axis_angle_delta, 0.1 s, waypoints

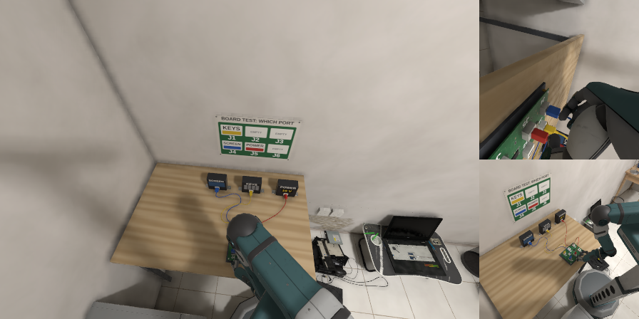R 187 336 67, 73 46 -51, -54 84 -2, 15, tips 17 26 107, 17 68 108, 6 44 74. Base. Head 38 51. Camera 0 220 1028, 50 39 -77, 61 -79 0

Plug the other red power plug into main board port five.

position: -1.7 3.8 1.0; rotation: -0.06 0.86 0.51 4.3; gripper: 1.4; thumb: 0.0 0.0 0.0; index: 0.0 0.0 0.0; middle: 0.0 0.0 0.0
base: 0.0 0.0 0.0
head: -0.4 0.0
